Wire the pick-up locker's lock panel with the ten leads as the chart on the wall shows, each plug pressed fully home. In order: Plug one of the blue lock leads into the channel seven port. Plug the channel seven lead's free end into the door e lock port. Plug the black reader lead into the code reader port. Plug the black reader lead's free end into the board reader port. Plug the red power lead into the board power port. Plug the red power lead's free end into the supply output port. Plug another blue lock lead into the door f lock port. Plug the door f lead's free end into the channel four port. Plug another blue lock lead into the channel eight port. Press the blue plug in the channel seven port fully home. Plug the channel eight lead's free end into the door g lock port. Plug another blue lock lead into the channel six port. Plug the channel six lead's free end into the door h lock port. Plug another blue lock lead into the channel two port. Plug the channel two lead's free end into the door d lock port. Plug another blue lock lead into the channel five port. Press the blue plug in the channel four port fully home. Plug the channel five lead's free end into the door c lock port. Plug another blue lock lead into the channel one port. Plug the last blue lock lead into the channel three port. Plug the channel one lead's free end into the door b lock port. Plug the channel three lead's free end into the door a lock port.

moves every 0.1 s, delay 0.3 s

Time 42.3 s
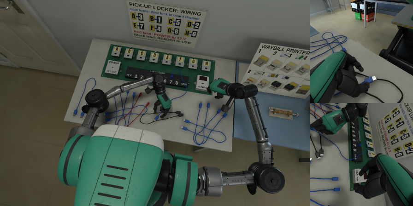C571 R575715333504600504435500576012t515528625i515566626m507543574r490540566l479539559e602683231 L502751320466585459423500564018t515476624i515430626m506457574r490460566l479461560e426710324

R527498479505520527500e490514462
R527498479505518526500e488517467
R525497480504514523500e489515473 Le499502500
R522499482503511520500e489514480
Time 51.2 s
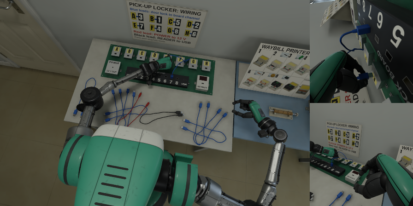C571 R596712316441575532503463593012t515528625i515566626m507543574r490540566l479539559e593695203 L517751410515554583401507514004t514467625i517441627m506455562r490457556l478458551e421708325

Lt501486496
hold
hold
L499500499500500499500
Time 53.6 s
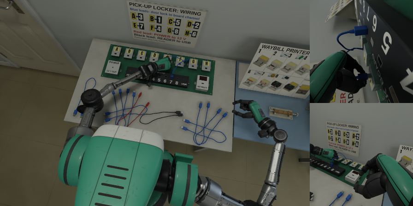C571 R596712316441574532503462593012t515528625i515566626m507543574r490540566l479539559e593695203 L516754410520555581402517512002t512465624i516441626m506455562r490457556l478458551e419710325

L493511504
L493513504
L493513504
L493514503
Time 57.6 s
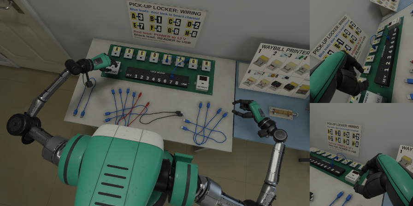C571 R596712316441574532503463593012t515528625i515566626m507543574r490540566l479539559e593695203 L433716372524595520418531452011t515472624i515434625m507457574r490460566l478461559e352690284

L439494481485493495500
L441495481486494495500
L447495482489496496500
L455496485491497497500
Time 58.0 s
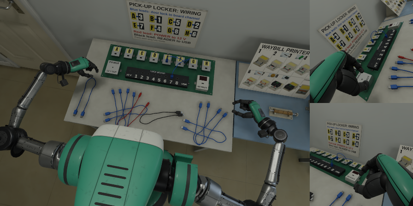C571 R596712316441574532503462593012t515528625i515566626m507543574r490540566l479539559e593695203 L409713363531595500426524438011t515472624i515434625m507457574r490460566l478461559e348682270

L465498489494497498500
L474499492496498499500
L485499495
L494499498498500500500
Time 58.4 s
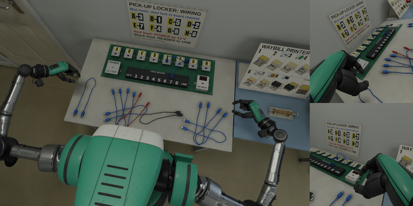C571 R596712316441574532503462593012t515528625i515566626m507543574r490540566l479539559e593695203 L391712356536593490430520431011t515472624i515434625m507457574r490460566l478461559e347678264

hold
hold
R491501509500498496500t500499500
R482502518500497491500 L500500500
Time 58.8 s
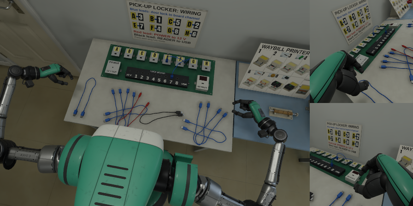C571 R596712316441574532503463593012t515528625i515566626m507543574r490540566l479539559e593695203 L384711353537592487432517429011t515472624i515434625m507457574r490460566l478461559e347677262

R473503527499494485500
R469504532499493481500
R465504536500490477500
R464505536501489475500
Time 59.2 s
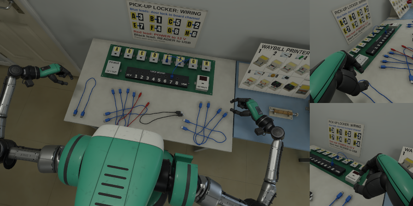C571 R592713321447579530497463593012t515527625i515566626m507543574r490540566l479539559e595693207 L384711353537592486432517429011t515472624i515434625m507457574r490460566l478461559e347677262

R464505536502487474500
R465505535503486474500
R465506534504485474500
R465506534505485475500
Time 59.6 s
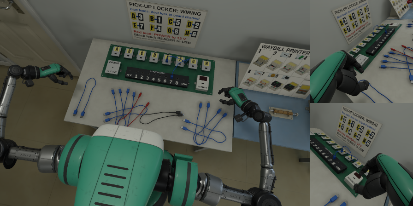C571 R578716335471593524471468590012t515527625i515566626m507543574r490540566l479539559e600687221 L384711353537592486432517429011t515472624i515434625m507457574r490460566l478461559e347677262

R465506534506484477500
R465506535507482478500e497488546
R464507536508482480500
R463508536508482482500
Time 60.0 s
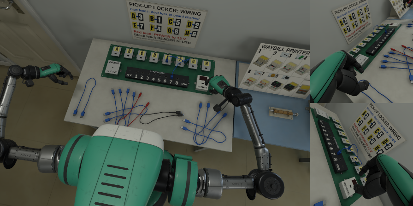C571 R567718347497597526446477581012t515527625i515566626m507543574r490540566l479539559e602684235 L384711353537592486432517429011t515472624i515434625m507457574r490460566l478461559e347677262

R462510537508482484500
R462509540508481486500e483493547
R460509543507482489500e478495549
R459510545505483492500
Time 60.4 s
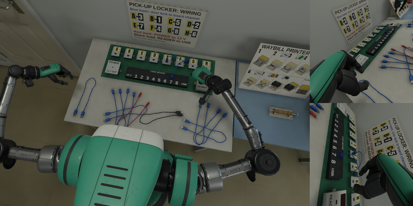C571 R550722364517590539420490559012t515527625i515566626m507543574r490540566l479539559e597679260 L384711353537592486432517429011t515472624i515434625m507457574r490460566l478461559e347677262

R457511546504485495500
R457514547502486498500
R458517546501488500500
R462522543500490500500
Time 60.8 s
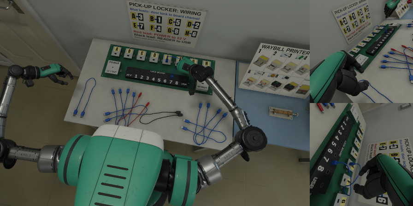C571 R533726382519584551407499536013t515527625i515566626m507543574r490540566l479539559e586679281 L384711353537592486432517429011t515472624i515434625m507457574r490460566l478461559e347677262

R473529534500493500500e458520533
R485533525500495501500e467520521
R497531516500498501500
R502525510
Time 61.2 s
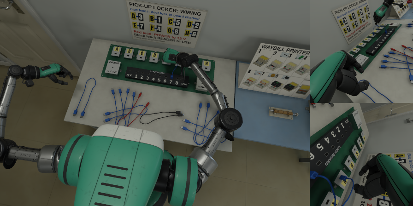C571 R516734400511584553402501520012t515527625i515566626m507543574r490540566l479539559e567687298 L384711353537592486432517429011t515472624i515434625m507457574r490460566l478461559e347677262

R503515504
hold
hold
R500499500
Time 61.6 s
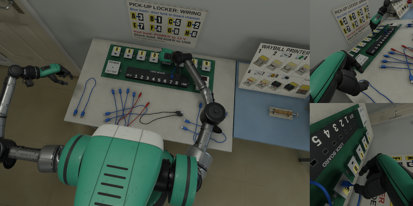C571 R514745407509584553401500517012t515527625i515566626m507543574r490540566l479539559e560693301 L384711353537592486432517429011t515472624i515434625m507457574r490460566l478461559e347677262

hold
R500500500
R502504501
R503508503
R504512504
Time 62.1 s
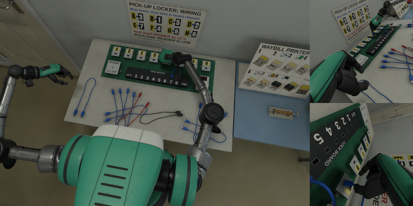C571 R514746407509584554402500517012t515527625i515566626m507543574r490540566l479539559e561693301 L384711353537592486432517429011t515472624i515434625m507457574r490460566l478461559e347677262

R504514505
R505514504
R504512504
R503510503
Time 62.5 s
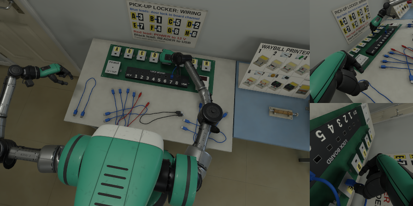C571 R515750408509584553402500517012t515527625i515566626m507543574r490540566l479539559e558696302 L384711353537592486432517429011t515472624i515434625m507457574r490460566l478461559e347677262

R502507502
R501504501
hold
hold
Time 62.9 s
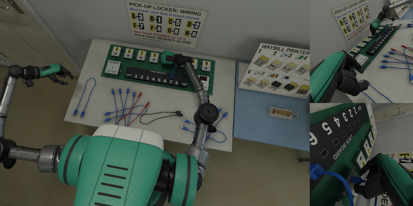C571 R517754410509584553402500517012t515527625i515566626m507543574r490540566l479539559e556699303 L384711353537592486432517429011t515472624i515434625m507457574r490460566l478461559e347677262

Rr500500501
Rt500504500i500496500
Rt500506500i500494500
Ri500494500
Rt500505500i501494500
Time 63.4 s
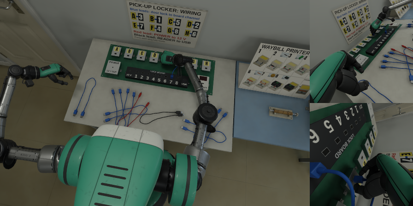C571 R517755410509584554402500517012t515527625i515566626m507543574r490540565l479539559e555699303 L384711353537592486432517429011t515472624i515434625m507457574r490460566l478461559e347677262

Rt499505500i500499500
Rt500501499i501496499
R501500500t501511497i502486496m500500499r500500499l500500499
R501500500499500500500t502520492i504477491m500500497r500500497l500500498
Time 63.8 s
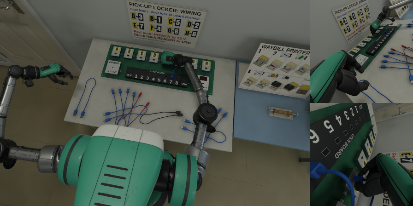C571 R517755410509584554402500517004t515533625i516561626m507543574r490540566l479539559e555699303 L384711353537592486432517429011t515472624i515434625m507457574r490460566l478461559e347677262

Rt503527489i505471487l501500497
R500500500m500500497r500500497
Rm500500497r500500497l501501498
Rm500500497l500500498
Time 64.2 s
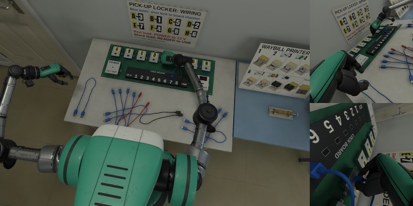C571 R517755410509584553402500517002t515534624i516559626m507543572r490540564l479539558e555699303 L384711353537592486432517429011t515472624i515434625m507457574r490460566l478461559e347677262

Rm500500497r500500497l500500498
Rt503529487i505469485m500500497l500500498
R502500500499501501500t503532485i506467483m500500497r500501497l500501498
R503500500499501502500t503533484i506466482m500500497l500501498
R503502500m500500497r500501498l500501498
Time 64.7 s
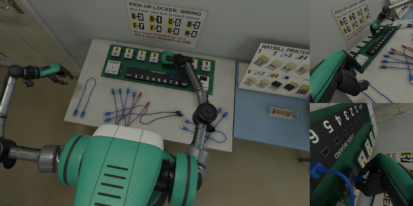C571 R517755410509584553402500517002t516535624i516559626m507544568r490540560l479539554e555699303 L384711353537592486432517429011t515472624i515434625m507457574r490460566l478461559e347677262

R503505500m500501498r500501498
R504507500
R504509500
R505511501i507465482m500501499r500502499l500501499
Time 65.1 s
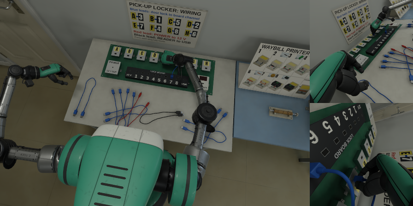C571 R517755410508585552402498518001t515535624i516559626m507544564r490541557l478541552e555700303 L384711353537592486432517429011t515472624i515434625m507457574r490460566l478461559e347677262

R505513501
R505514500
R506514500 L502500502500500500500
hold
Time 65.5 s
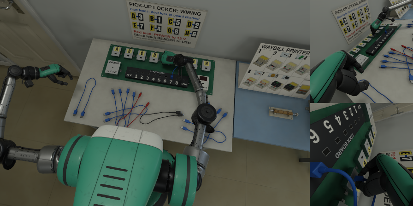C571 R518756410508585553402498518001t514536624i515560626m507545563r490542556l478541551e554700303 L384711353537592487432517429011t515472624i515434625m507457574r490460566l478461559e347677262

hold
hold
R503506501
R501501501
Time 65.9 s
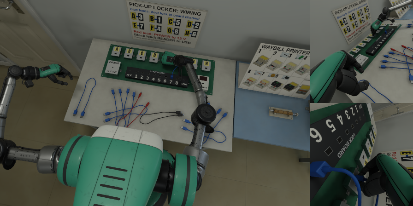C571 R518757410507585553402497518001t514537623i515561626m507545563r490543556l478542551e554701303 L384711353537592487432518429011t515472624i515434625m507457574r490460566l478461559e347677262

R501499501
R501498501
hold
R502498501
hold
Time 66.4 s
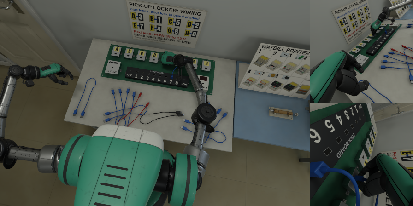C571 R518756410508585552402498518002t514536624i515560626m507545563r490543556l478542551e554701303 L384711354537592486432517429011t515472624i515434625m507457574r490460566l478461559e347677262

hold
R501499501t504529487i507467484m500499501r500500501l500500501
Rt502514494i503482492m500498503r500499502
R500499501t500498499i500500498m499500506r500498505l501497505
R500498500t500492500i500506499m499499507r500497509l501497508 L500500500
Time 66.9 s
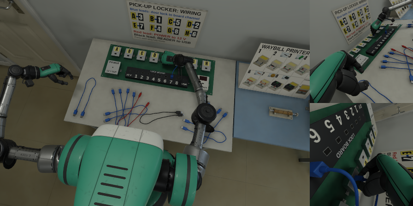C571 R517756410508585552402498518002t515536624i515560626m507545563r490543556l478542551e554700303 L384711353537592487432518429011t515472624i515434625m507457574r490460566l478461559e347677262

R499489497t500491501i500507500r500498508e509491498
R499478492500501500500t500492501i500506500m500500502r500499507e518484495
R498468486499503500500t500497501i499502500m500500502e526477491
R498461480498506500500m500500502r500500501
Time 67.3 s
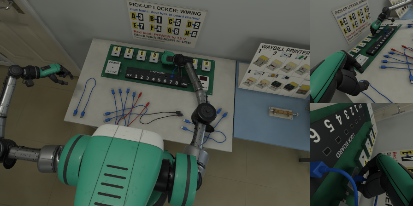C571 R517755410508585552402499518009t515530624i516565625m506544570r490540564l479539558e555699303 L384711354537592486432517429011t515472624i515434625m507457574r490460566l478461559e347677262

R499457474497512500500t500501500m500500502
R500458469497517499500t500501500i500499500m500500502
R500467461497521499500m500500502
R500478454496524499500m500500502
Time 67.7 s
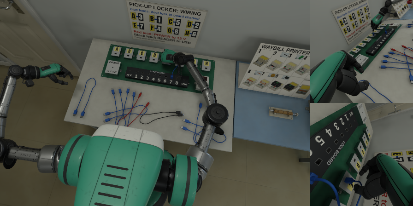C571 R517740402513586549404499527014t515526625i515567625m506543572r490540567l479539559e567688298 L384711354537592486432517429011t515472624i515434625m507457574r490460566l478461559e347677262

R501488450496525498500
R501493451498526497500e511474483
R501497452499526497500e507480487
R501499453500526496500
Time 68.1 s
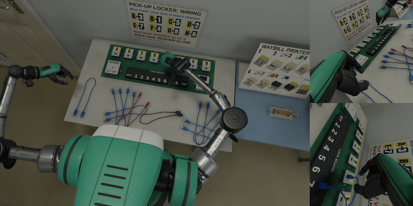C571 R518730383529587539417503556013t515527625i515567625m506543574r490540567l479539559e577672289 L384711353537592487432518429011t515472624i515434625m507457574r490460566l478461559e347677262

R500499453501526495500
R500502452501527494500
R500503453502526493500e488490508
R500505452502525492500e484491512
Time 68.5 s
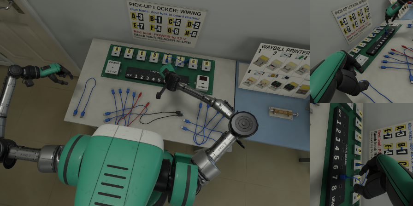C571 R519729363545585526442505581013t515527625i515567625m506543574r490540567l479539559e580665284 L384711353537592487432517429011t515472624i515434625m507457574r490460566l478461559e347677262

R500510451503524491500e479494517
R501515451503523491500e474499521
R501525458503521491500e472507525 Le500502499
R501533466503518491500e472515527
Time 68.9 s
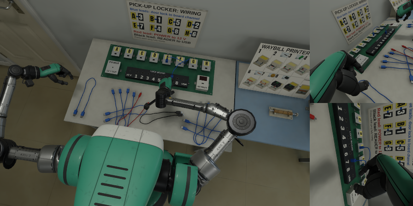C571 R521731343559580512474505597013t515527625i515567625m506543574r490540567l479539559e575662288 L384711353537592487432517429011t515472624i515434625m507457574r490460566l478461559e347677262

R503538476503513493500e475523524
R506535485502509495500e484522516
R509531492500505497500e493519509
R509522496e499511503
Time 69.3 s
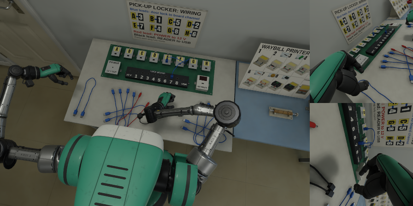C571 R522743328569572500499500600013t515527625i515567625m506543574r490540567l479539559e565667297 L384711354537592487432518429011t515472624i515434625m507457574r490460566l478461559e347677262

R505514498
hold
hold
hold
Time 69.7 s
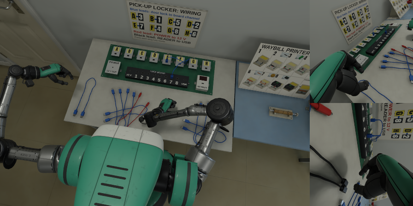C571 R525752326571571497504500600013t515527625i515567625m506543574r490540567l479539559e563672299 L384711353537592487432517429011t515472624i515434625m507457574r490460566l478461559e347677262

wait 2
R500508497500500501500t500497500i500503500
R499517495500499502500
R499521494500498502500t500497500
R500520495500498502500
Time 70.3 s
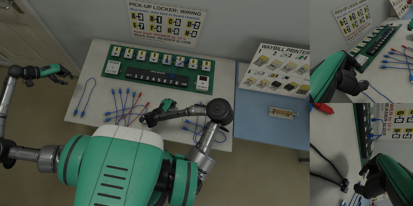C571 R525753326571571497503500600013t515527625i515567625m506543574r490540567l479539559e563673299 L384711353537592487432517429011t515472624i515434625m507457574r490460566l478461559e347677262

R503517497
R505513498
R507507500e503499499
R509503499
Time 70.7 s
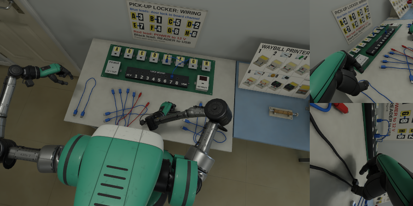C571 R525762323569573499501501600018t515524625i515570625m506544574r490540567l479539559e563678300 L384711353537592487432517429011t515472624i515434625m507457574r490460566l478461559e347677262

R510500500
R510500500
R507501500
hold
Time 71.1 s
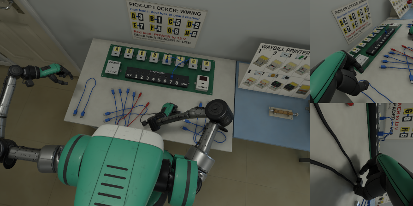C571 R528764323569573499501501600017t515524624i515570625m506544574r490540567l479539559e564678300 L384711353537592487432517429011t515472624i515434625m507457574r490460566l478461559e347677262

hold
hold
R503501500
R505502501500500499500
R505502501t501499500
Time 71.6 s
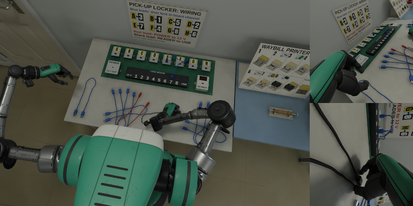C571 R530764323569573499501501600017t515524624i515570625m506544574r490540567l479539559e566678298 L384711353537592487432517429011t515472624i515434625m507457574r490460566l478461559e347677262

R504503501500500499500
R504503501
hold
Rt502500500
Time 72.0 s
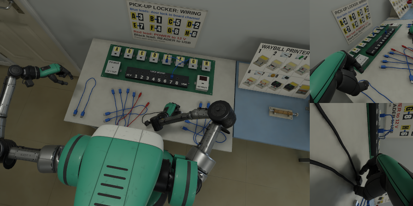C571 R531764324569572499501501600017t514524624i515569625m506544574r490540567l479539559e567678298 L384711353537592487432518429011t515472624i515434625m507457574r490460566l478461559e347677262

Ri500502501
R502502500
R502500500500502500500
R502498500500503500500t503501500
R504499501500504499500
R505500501500503499500
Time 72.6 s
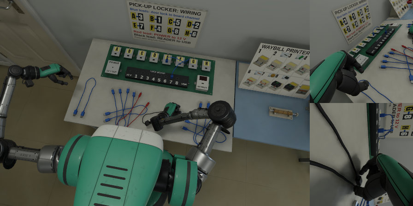C571 R532764324570572499501501600018t514523624i515569626m506543574r490540567l479539559e567678298 L384711353537592487432518429011t515472624i515434625m507457574r490460566l478461559e347677262

R503503501i500499499
R502505500500501500500t500500501
R501505500
R501505500
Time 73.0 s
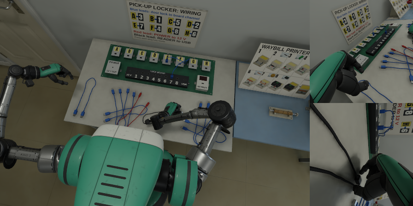C571 R533764324570571495506501600018t516524624i515571626m506543574r490540567l479539559e567678298 L384711353537592487432517429011t515472624i515434625m507457574r490460566l478461559e347677262

Rt502503500i501497500r500500499
Rt502506498i501494499m500500497r500500497l500501498
Rt502505499i501495500l501500497
Ri501496500m500500497r500500497l501500497
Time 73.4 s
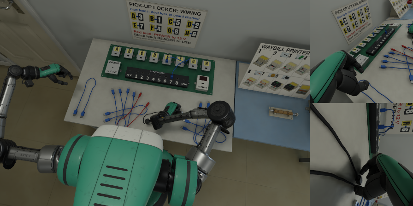C571 R533764324570571495507500600018t513524625i514570625m506543574r490540567l479539559e566679298 L384711353537592487432518429011t515472624i515434625m507457574r490460566l478461559e347677262

Rt502500500i501498500m500500497r500501498l500501498
Rt502502500i501496499m500500499l500501500
Rt502510498i502488497m500500499r499501499l500501500
Rt503518495i503479494m500500498r499501498l500500499
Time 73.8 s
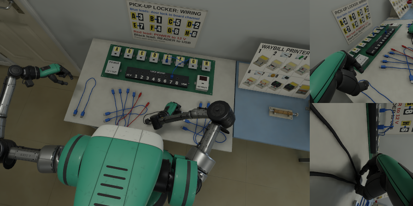C571 R533764325570571496507500600013t513528624i514569625m506544571r491540563l479539556e566679298 L384711353537592487432518429011t515472624i515434625m507457574r490460566l478461559e347677262

Rt504522493i504475492m500500497r500500497l500500498
R501504498t503517494i504478493m500500497
Rm500500497r500501497l501501498
Ri504478492m500500497r500501497l501501498
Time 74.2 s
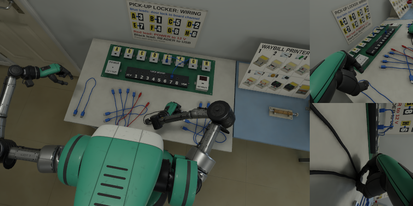C571 R533764325570571496507499600001t515537622i515564624m507544568r490541561l478540555e566679298 L384711353537592487432517429011t515472624i515434625m507457574r490460566l478461559e347677262

Rt503516494l500501498
Ri504477492m500501498r500501498l500501498
R501502498t503517494
R501493498r499501499
